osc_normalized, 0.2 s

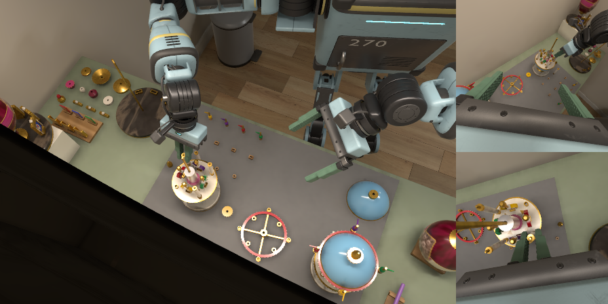R 438 -512 184, 33 -12 -94, -33 -94 1, 14. L 477 -208 367, 26 -72 -64, -94 -34 0, 110. Base. Camera 791 -258 1051, -39 -14 -91, -14 99 -9

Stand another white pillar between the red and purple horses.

[0.000, 0.000, 0.000, 0.000, 0.000, 0.000, 0.74, 0.000, 0.000, 0.000, 0.000, 0.000, 0.000, -1.00, 0.000, 0.000, 0.000]
